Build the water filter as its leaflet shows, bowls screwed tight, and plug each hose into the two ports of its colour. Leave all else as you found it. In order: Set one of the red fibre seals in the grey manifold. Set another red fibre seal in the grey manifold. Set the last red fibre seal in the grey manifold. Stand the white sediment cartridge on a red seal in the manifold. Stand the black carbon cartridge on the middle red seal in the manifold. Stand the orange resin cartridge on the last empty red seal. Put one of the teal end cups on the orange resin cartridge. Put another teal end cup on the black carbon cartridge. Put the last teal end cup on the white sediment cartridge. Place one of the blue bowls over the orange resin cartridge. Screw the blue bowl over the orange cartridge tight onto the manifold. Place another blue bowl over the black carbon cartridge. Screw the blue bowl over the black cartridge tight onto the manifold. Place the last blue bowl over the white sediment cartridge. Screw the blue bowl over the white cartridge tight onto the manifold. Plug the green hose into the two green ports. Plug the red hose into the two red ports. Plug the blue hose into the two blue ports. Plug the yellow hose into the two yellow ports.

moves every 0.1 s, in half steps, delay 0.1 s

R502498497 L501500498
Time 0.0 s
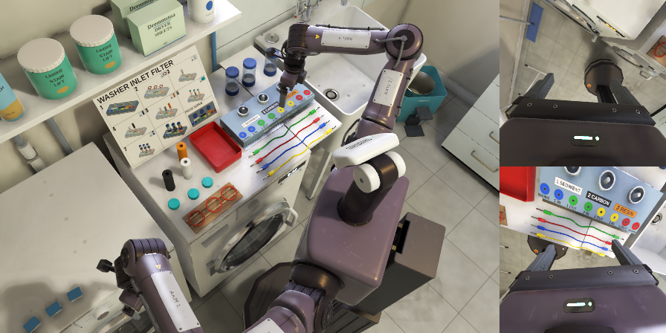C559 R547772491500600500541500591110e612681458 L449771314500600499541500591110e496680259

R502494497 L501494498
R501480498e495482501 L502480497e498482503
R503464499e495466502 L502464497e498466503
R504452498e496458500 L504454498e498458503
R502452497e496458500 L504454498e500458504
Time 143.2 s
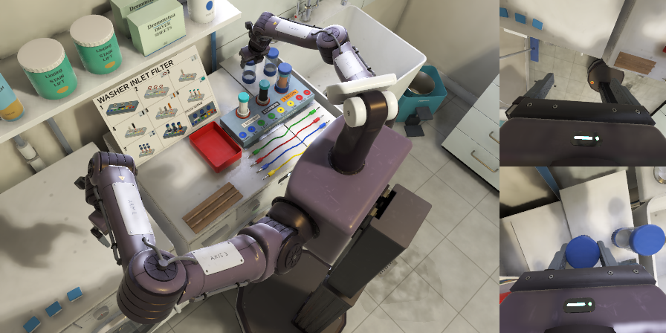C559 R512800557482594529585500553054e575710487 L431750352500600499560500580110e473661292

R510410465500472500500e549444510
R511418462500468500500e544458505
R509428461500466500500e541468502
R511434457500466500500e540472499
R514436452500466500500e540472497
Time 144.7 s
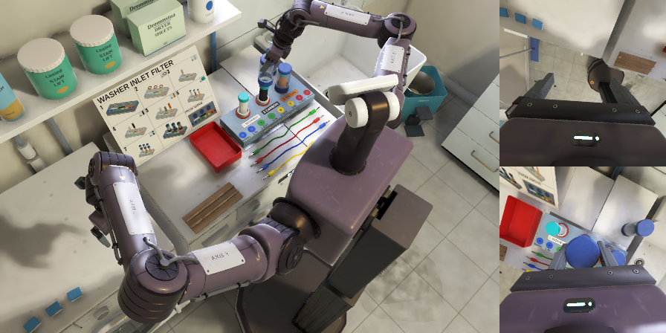C559 R526769523468594511533500594054e617695486 L431750352500600499560500580110e473661292

hold
hold
hold
R499520498
R498546499
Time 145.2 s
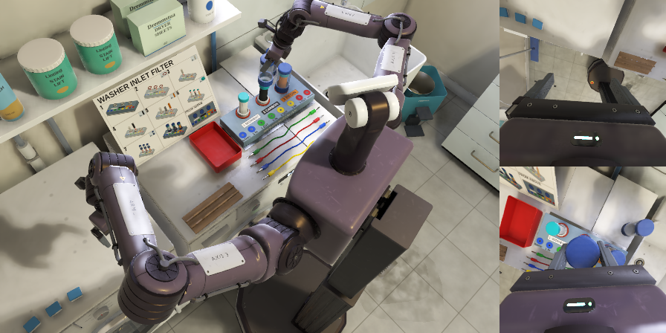C559 R526769523468594511533500594054e617695486 L431750352500600499560500580110e473661292

R500570500e488508505
R502582499501500502500e488512505
R503574497
R504558495
R501538496
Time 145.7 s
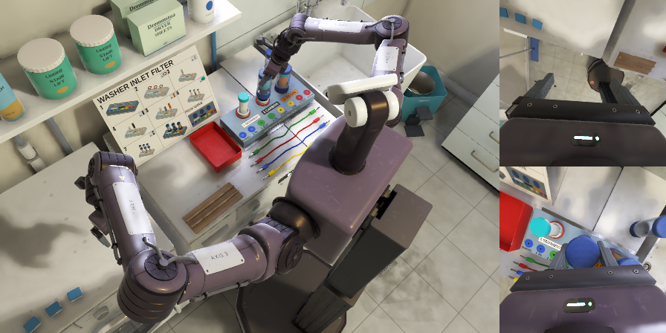C559 R526789523467594511533500594054e615698487 L431750352500600499560500580110e473661292

R501524498
R501512498
hold
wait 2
R501504496500500500511
hold
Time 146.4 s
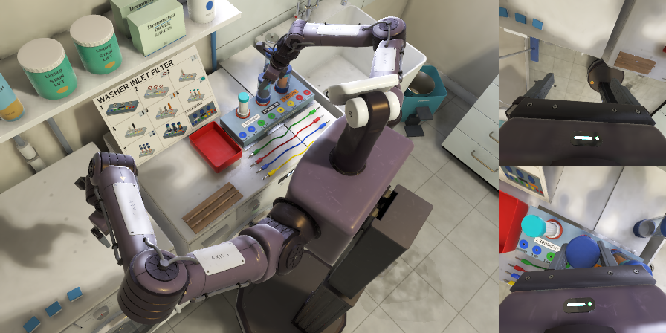C559 R526793523467594512533500594054e613700487 L431750352500600499560500580110e473661292

hold
hold
hold
hold
R502496499499500496500
R505496497497500489500
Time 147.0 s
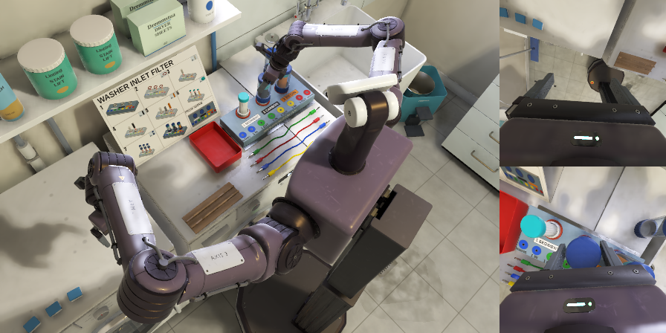C559 R526794523468594511533500594066e613700487 L431750352500600499560500580110e473661292

R505498497495500482500
R505502497492500477500
R505502497490500472500
R506500495490500470500
R506498495493500475500e423486500
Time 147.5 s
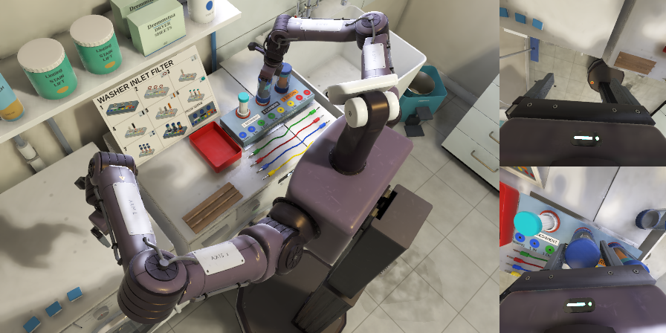C559 R527794523488599504533500594066e601698489 L431750352500600499560500580110e473661292

R506498495495500482500
R505496497497480489500
R505498497499446496500
R502498499500422500500e490500499
R501498498500416500500
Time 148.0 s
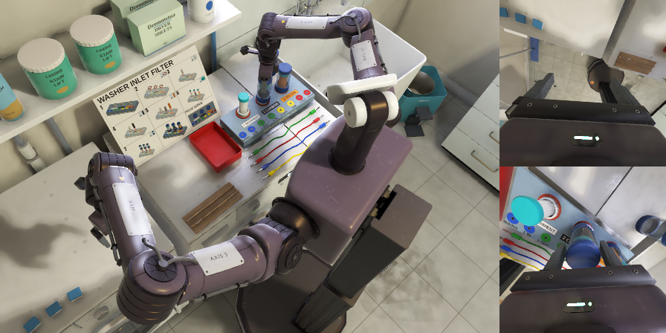C559 R528794522500600500506500600066e589695489 L431750352500600499560500580110e473661292

R502498499500416500500e492504500
R501498498500414500500
R503500497500426500475
R501498498500448500500
R502498499500472500500
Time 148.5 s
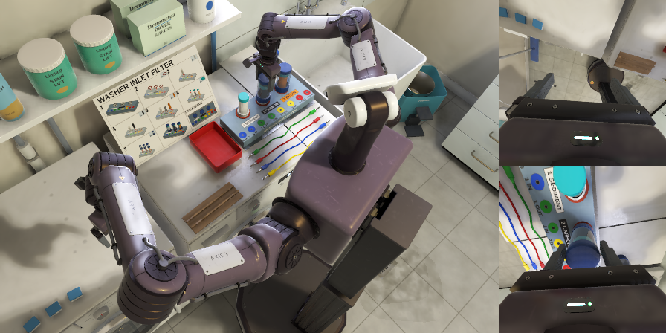C559 R528794522500600500437500577066e588695489 L431750352500600499560500580110e473661292

R502498499502490501500
hold
R502498499500500500500
hold
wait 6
R502498499500542500500
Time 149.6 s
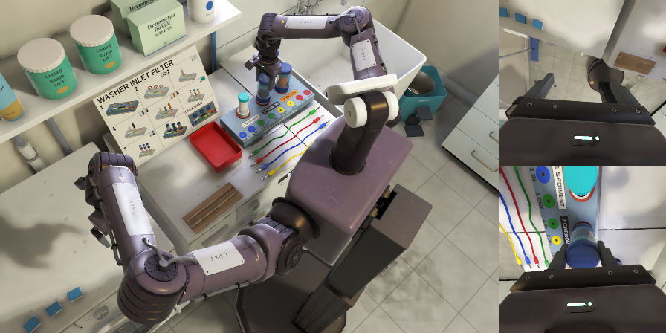C559 R528794522500600500430500572055e588694489 L431750352500600499560500580110e473661292

R502498499500582500500
R502498499500594500500
R502498499500596500500
R502498499500598500500
R502498499500596500500e494510500
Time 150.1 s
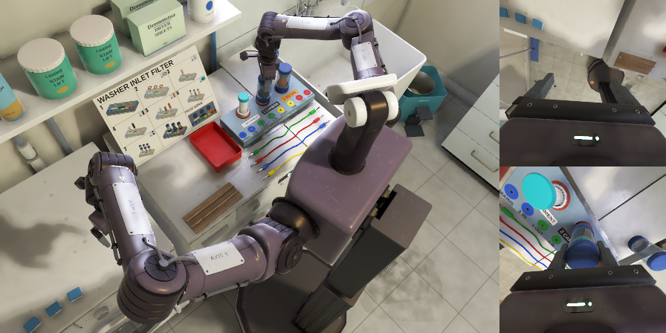C559 R528794522500600500490500600055e590698489 L431750352500600499560500580110e473661292

R502498499500596500500
R502498499500596500500
R502498499500596500500
R502498499500598500500
R503498497500598500500e493506502
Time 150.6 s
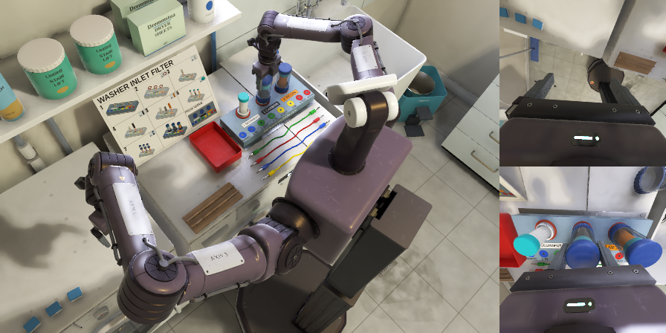C559 R528795522500600500574500568055e590702490 L431750352500600499560500580110e473661292

R503498497500592500510
R503498497500568500508
R503498497500542500500
R503498497500520500500
hold
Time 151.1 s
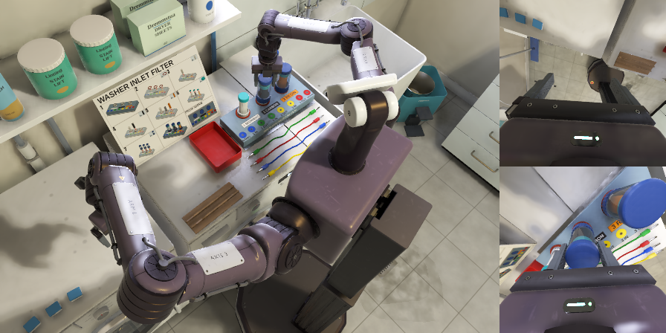C559 R528795522500600500600500503064e591704490 L431750352500600499560500580110e473661292

R501500498
hold
hold
hold
hold
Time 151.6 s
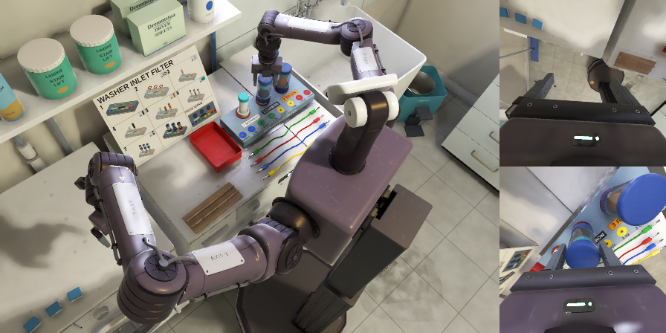C559 R528795522500600500600500500063e591704490 L431750352500600499560500580110e473661292

R503498497500454500500
R502498499500410500500
R501498498500396500500
R501498498500394500500e486484498
R501498498500392500500
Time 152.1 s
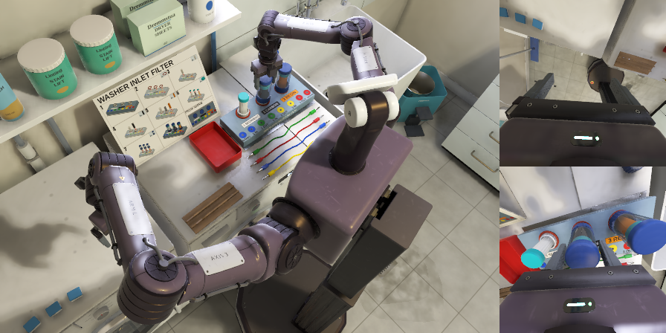C559 R528795522500600500580500560063e590703490 L431750352500600499560500580110e473661292

R501496498502394501500
R502498499500394500500
R504498499500394500500e484480497
R502498499500394500500
R501498498500394500500
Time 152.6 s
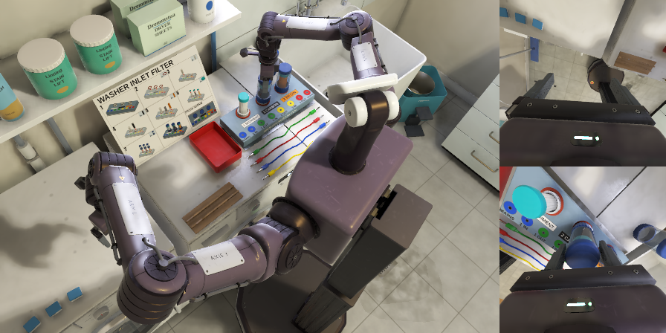C559 R528795522500600500491500600063e589698489 L431750352500600499560500580110e473661292

R501500496500394500500
R501498498500394500500
R502498499500394500500e494496498
R502498499499394502500e498504499
R502498499500394500500
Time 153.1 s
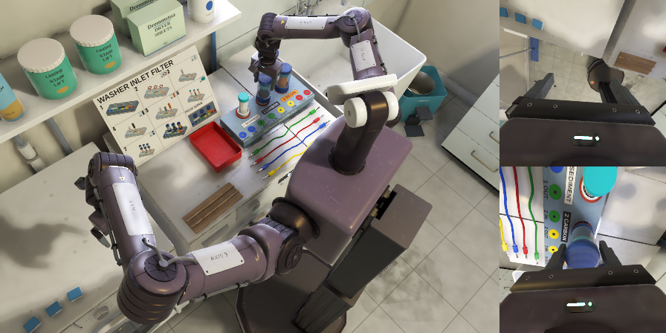C559 R528795522500600500410500544063e588695489 L431750352500600499560500580110e473661292

R502498499500392500500e494502500
R501498498500392500500
R502498499500394500500e494504500
R501498498500394500500
R503500497500394500500e492504500
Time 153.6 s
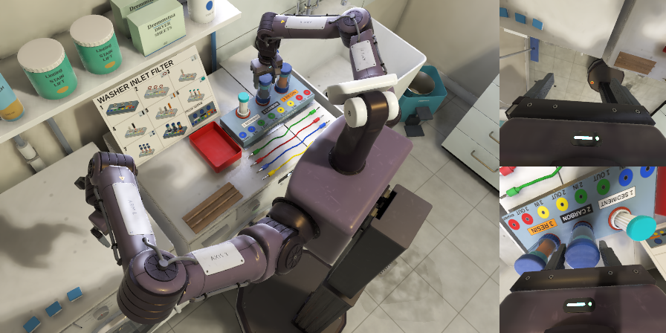C559 R528795522500600499415500447063e588695489 L431750352500600499560500580110e473661292

R501496498499394502500
R502498499500394500500e492504500
R502498499502394501500
R505500497500394500500e492504500
R501498498500394500500
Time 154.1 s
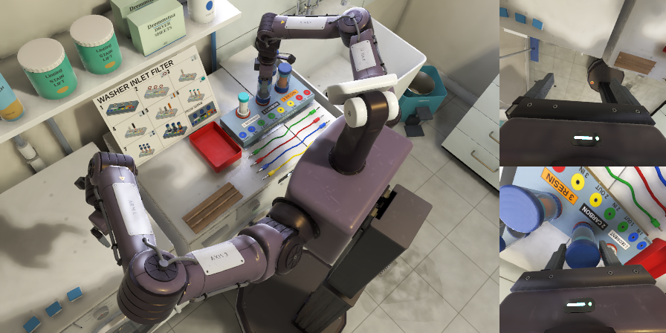C559 R528795522500600500501500400063e588695489 L431750352500600499560500580110e473661292

R502500499500394500500e492504500
R501498498500392500500
R502498499500398500477
R501496498500426500500
R503498497500456500500
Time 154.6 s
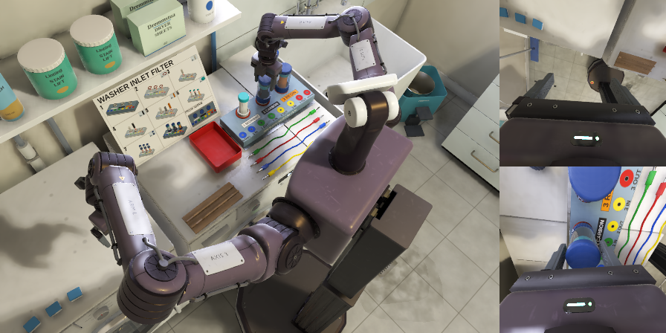C559 R528795522500600500583500444063e587694489 L431750352500600499560500580110e473661292

R503498497500480500500
hold
hold
R502498499500500500500
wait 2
R502500499500546500500
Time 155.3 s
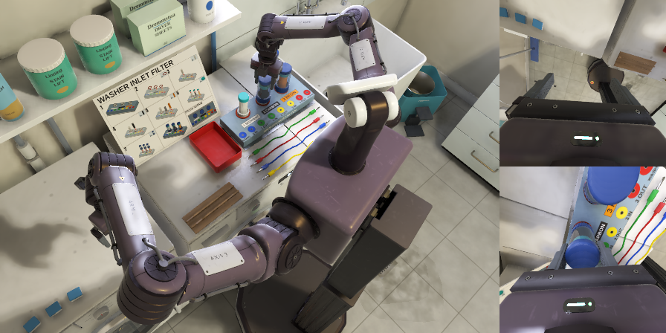C559 R528795522500600500590500456055e587693489 L431750352500600499560500580110e473661292

R502500499500590500500
R502500499500606500500
R502500499500606500500
R502500499500606500500
R502500499500606500500
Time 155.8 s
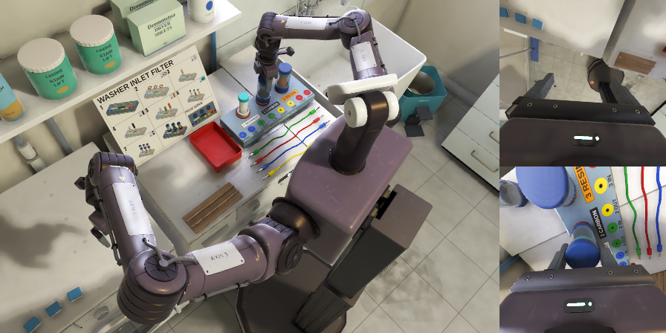C559 R528795522501600500527500404055e588697489 L431750352500600499560500580110e473661292

R502500499500608500500
R502500499500608500500
R502500499500606500500e497510503
R502500499500606500500
R502500499500608500500
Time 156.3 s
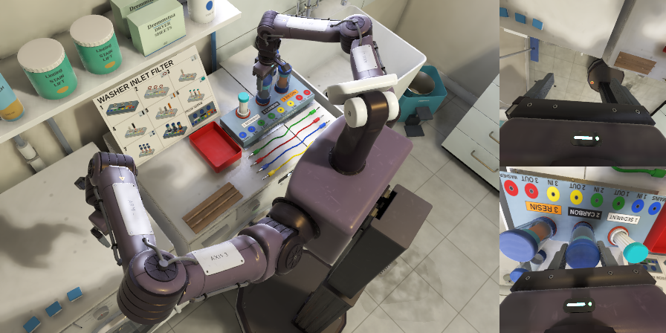C559 R528795522500600499432500427055e590701490 L431750352500600499560500580110e473661292

R502500499500608500500e494504500
R502500499500606500500
R502500499502606501500e496504501
R502500499502608501500e492498500 Le498496508
R502500499500606500500
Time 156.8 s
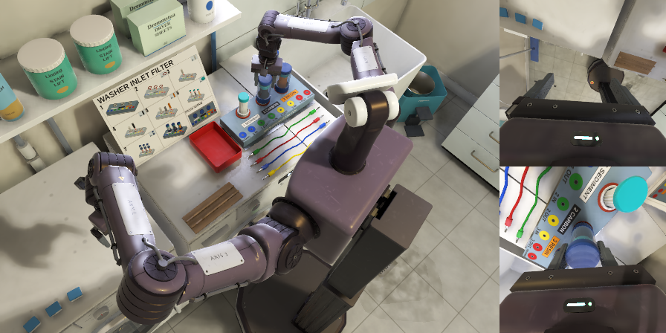C559 R528795522500600499402500520055e591703490 L431750352500600500560500580110e473661292

R502500499500606500500e494506498
R502500499500608500500e491498502
R502500499500606500500
R502500499500606500500e490500499 Le498498508
R502500499500608500500
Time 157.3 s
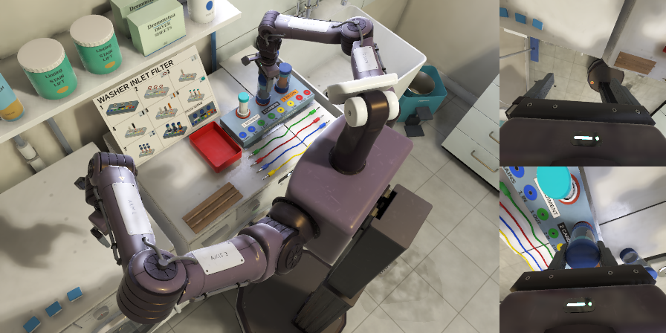C559 R528795522499600500466500594055e591703490 L431750352500600499560500580110e473661292

R502500499500608500500e488500499 Le498500508
R502500499500606500500
R502500499500606500500e488500499 Le498498508
R502500499500606500500
R502500499500608500500e489506501
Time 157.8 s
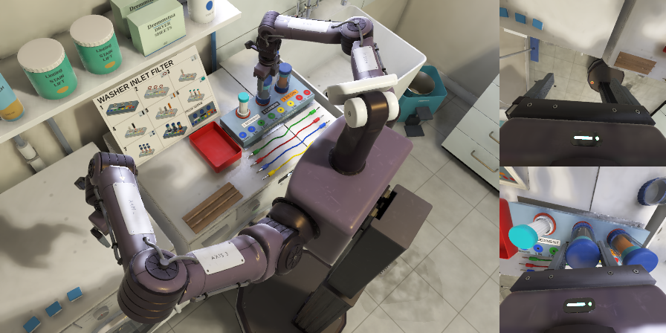C559 R528795522500600500562500578055e591703490 L431750352500600499560500580110e473661292

R502500499500608500500 Le494504505
R502500499500602500510e492508500
R502500499500574500508
R502500499500544500500
R502498499500520500500
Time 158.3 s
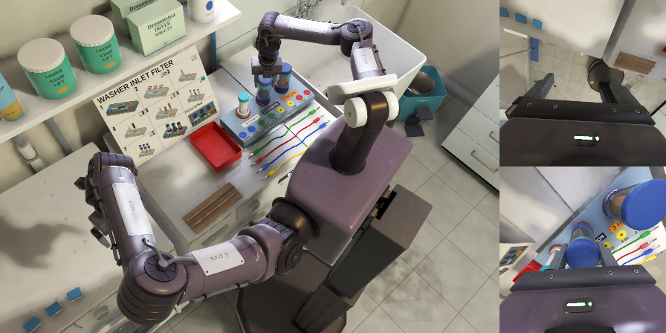C559 R528796522500600500600500504056e591705490 L431750352500600500560500580110e473661292

R501498498500506500500
hold
hold
hold
hold
R502498499500454500500
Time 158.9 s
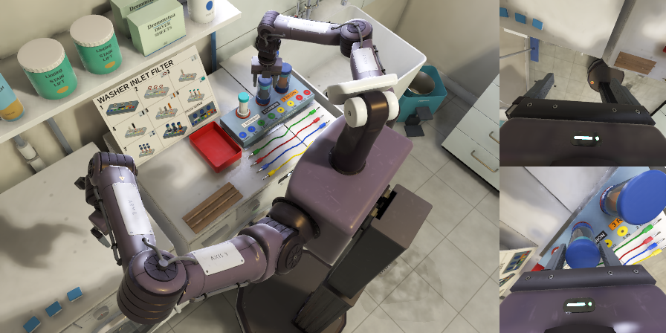C559 R528796522500600500600500499063e591705490 L431750352500600499560500580110e473661292

R502498499500408500500
R501498498500394500500
R501498498500394500500
R501498498500394500500e487482500
R502498499500394500500
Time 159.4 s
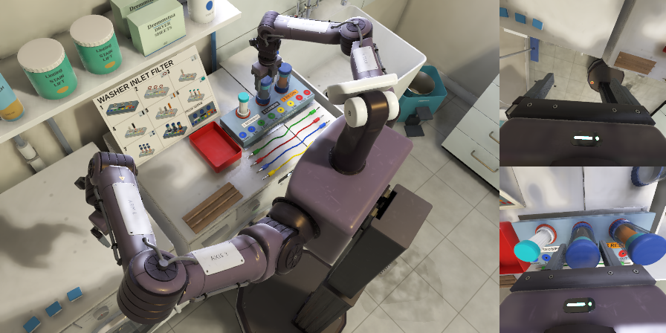C559 R528796522500600500567500574063e590703490 L431750352500600499560500580110e473661292

R502498499500394500500
R503500497500394500500
R501498498500394500500
R502498499500394500500e486482498
R502498499500394500500
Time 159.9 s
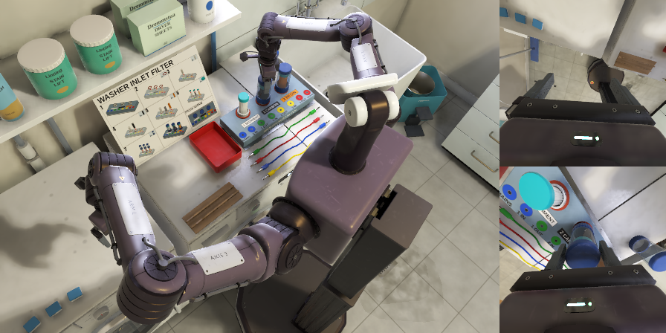C559 R528796522500600500472500596063e589699490 L431750352500600499560500580110e473661292

R501496498500394500500
R501498496500392500500
R503498497500392500500
R502498499500394500500e494508500
R502498499502394501500
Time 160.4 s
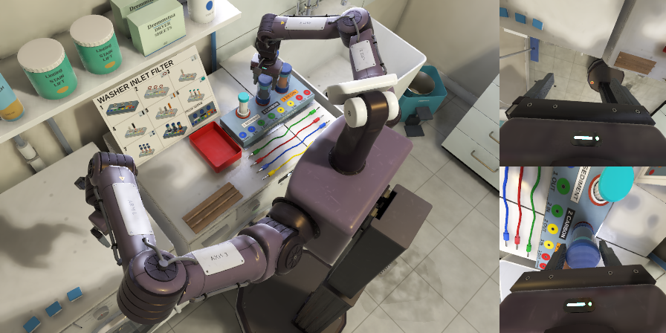C559 R528795522500600500403500526063e588695489 L431750352500600499560500580110e473661292

R504500499500394500500e492506500
R502498499500394500500
R501500498499394502500e490502499
R501498498499394502500
R502498499500394500500e492504500
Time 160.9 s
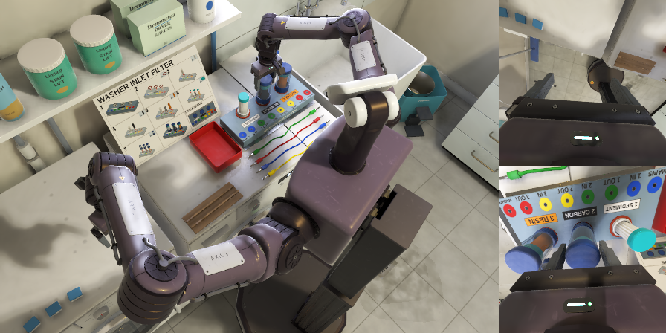C559 R528796522500600499427499432063e588696489 L431750352500600499560500580110e473661292

R502498499500394500500
R502498499500394500500e492504500
R501498498500394500500
R503500497500394500500e492504500
R501498496500394500500
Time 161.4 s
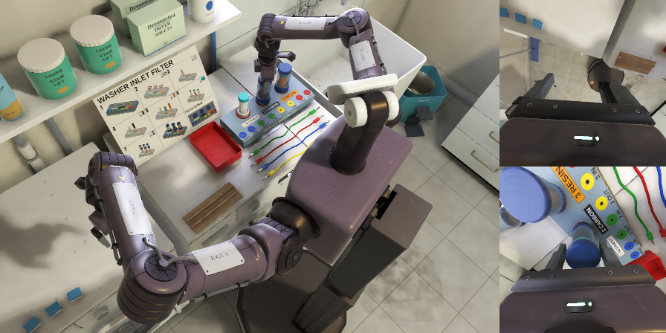C559 R528796522501600499520499402063e587696489 L431750352500600499560500580110e473661292

R502498499500394500500
R501496498500398500477
R502498499500424500500
R502498499500456500500
R502498499500480500500
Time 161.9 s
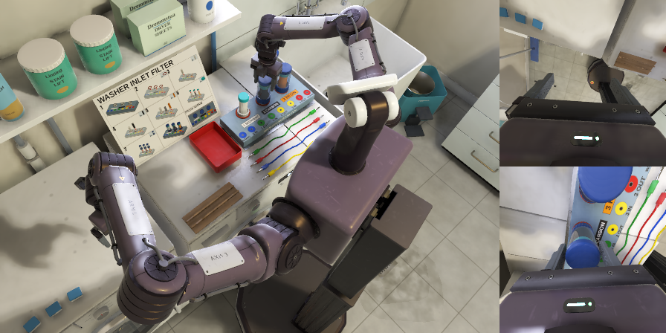C559 R528796522501600500587499450063e587693489 L431750352500600499560500580110e473661292

hold
hold
hold
hold
R502500499500546500500
R501500498500590500500
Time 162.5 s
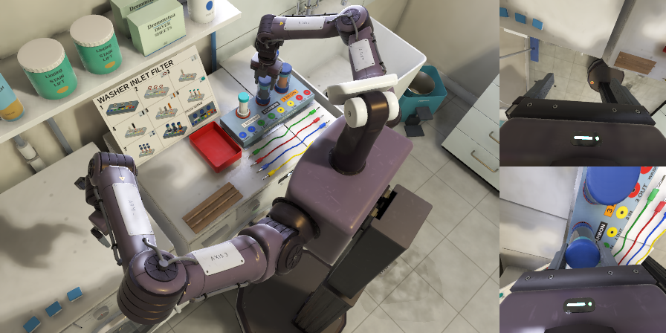C559 R528796522501600500587499451054e586693489 L431750352500600499560500580110e473661292

R502500499500606500500
R501500498500606500500
R501500498500606500500
R501500498502606501500
R501500498502606501500e499512502
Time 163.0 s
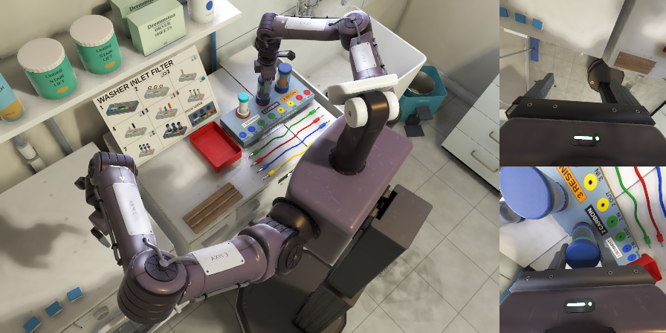C559 R528796522500600499506499400054e588698489 L431750352500600499560500580110e473661292

R502500499502606501500
R502500499502608501500
R502500499502608501500
R501500498500606500500
R502500499500606500500
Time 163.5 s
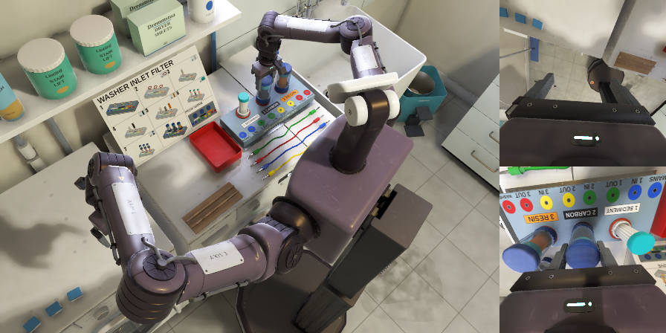C559 R528796522500600499418499443054e590702490 L431750352500600499560500580110e472661292

R502500499500606500500e496510501
R502500499500606500500e491496502
R502500499501606498500
R502500499501606498500e487502500
R502500499500606500500
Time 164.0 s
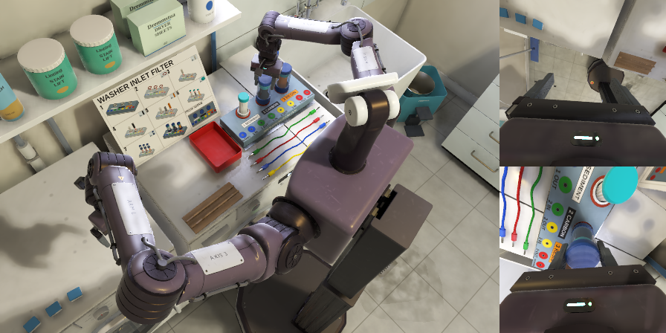C559 R528796522499600500408499540054e591704490 L431750352500600499560500580110e473661292

R502500499500608500500e491502502
R502500499500608500500e489494503
R502500499500606500500
R502500499500606500500e489504501
R502500499500606500500
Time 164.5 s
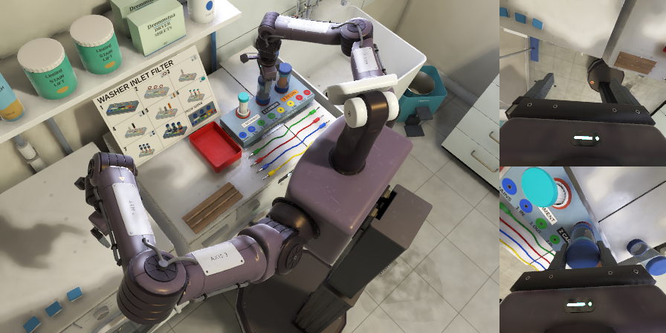C559 R528796522499600500486499599054e591704490 L431750352500600499560500580110e473661292

R502500499500606500500e489502501
R502500499500606500500e487494502
R502500499500606500500
R502500499500608500500e490500499
R502500499500608500500
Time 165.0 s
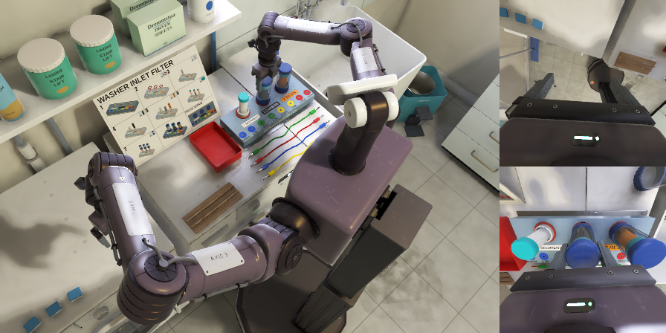C559 R528796522500600501577499564054e591704490 L431750352500600499560500580110e473661292

R502500499500600500510
R502500499500574500509e489506501
R502500499500544500500
R502500499500522500500
hold
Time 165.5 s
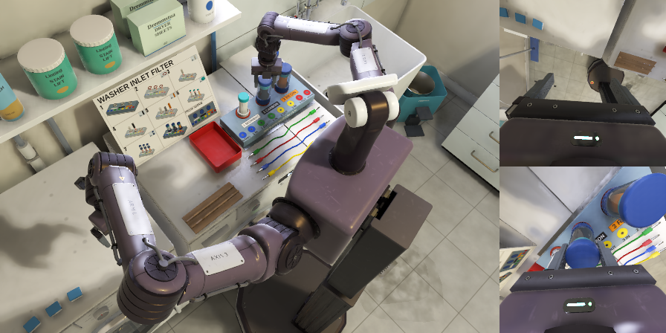C559 R528797522501600500600499500063e590705490 L431750352500600499560500580110e473661292

R501498498
hold
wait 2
R502498499500454500500
R502498499500408500500
R501498498500394500500
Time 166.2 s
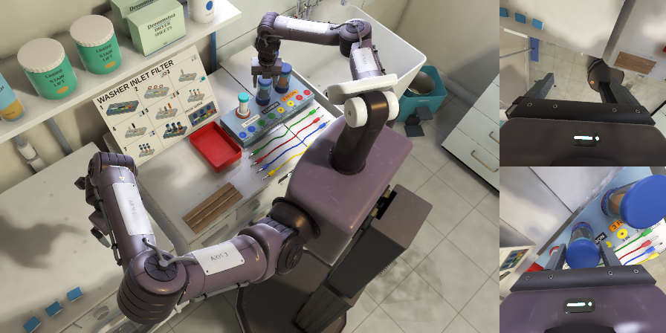C559 R528797522501600500599499513063e590705490 L431750352500600499560500580110e473661292

R501498496500394500500e490484499
R503498497500394500500
R502498499500394500500
R502498499500394500500
R501498498500394500500e484486497
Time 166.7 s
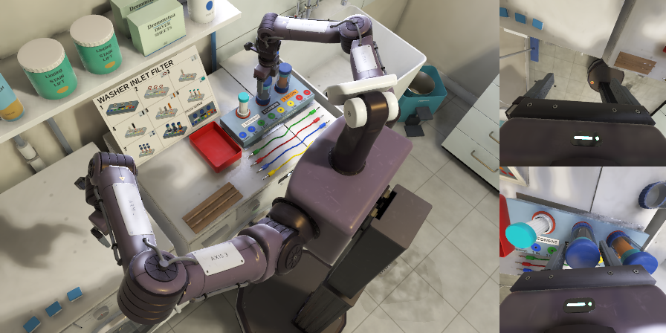C559 R528797522500600501541499591063e590701490 L431750352500600499560500580110e473661292

R501498498500394500500
R501498498500394500500
R503500497500394500500e484482497
R501498496500394500500e488490499
R502498499500394500500
